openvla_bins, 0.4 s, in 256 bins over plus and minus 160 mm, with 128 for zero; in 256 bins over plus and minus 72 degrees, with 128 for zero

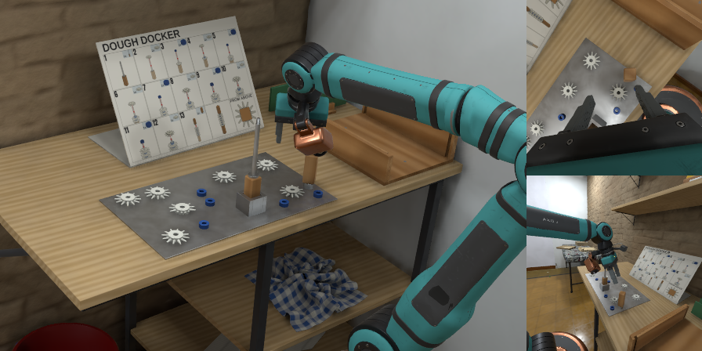R 77 -83 1957, -6 61 79, 100 9 0, 72. Camera 1820, 8 -88 -48

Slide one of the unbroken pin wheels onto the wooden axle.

125 173 153 128 128 128 167
